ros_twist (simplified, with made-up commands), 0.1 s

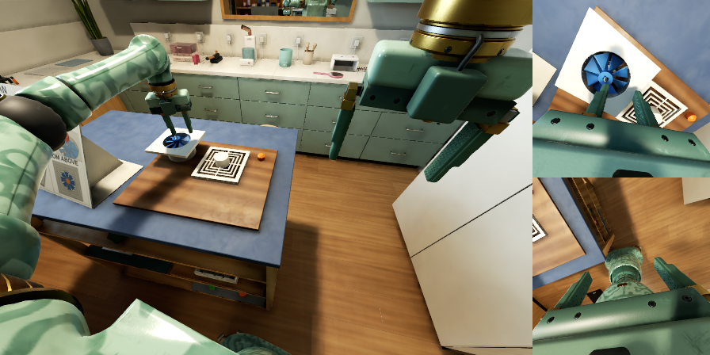R 411 -52 1108, 0 0 -100, 0 -100 0, 110. L 583 481 936, 1 -1 -100, 54 -84 2, 43. Base. Camera 189 29 1262, 64 24 -73, 35 -94 0

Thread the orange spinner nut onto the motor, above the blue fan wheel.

right_twist: {linear: {x: 0.000, y: 0.000, z: 0.000}, angular: {x: 0.00, y: 0.00, z: 0.00}}
right_gripper: {position: 0.110}
left_twist: {linear: {x: 0.063, y: -0.245, z: 0.002}, angular: {x: -0.01, y: 0.04, z: 0.31}}
left_gripper: {position: 0.043}
cmd_vel: {linear: {x: 0.000, y: 0.000}, angular: {z: 0.00}}
